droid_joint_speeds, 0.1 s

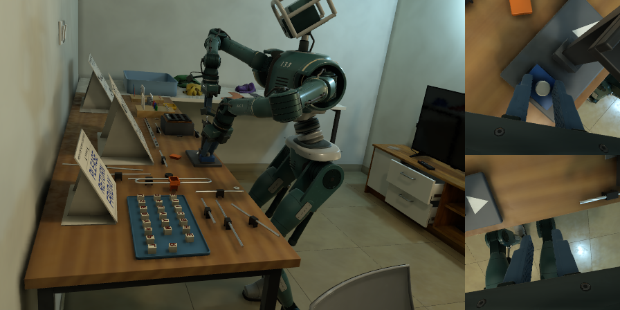R joints 116 45 -115 127 101 -75 77, 349 -161 157, 0 -1 -100, -1 -100 1, 25. L joints 82 45 -103 122 65 -55 24, 396 76 52, 21 -36 -91, -86 -50 0, 27. Torso joints 352. Base. Camera 797 1496 509, -32 -90 -30, -95 30 11

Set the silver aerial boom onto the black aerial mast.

[-0.12, 0.16, -0.04, -0.19, -0.11, -0.03, -0.92, 0.70, 0.17, 0.37, 0.07, 0.20, 0.29, -0.06, -0.27, 0.76, 0.000, 0.000, 0.000, 0.00]
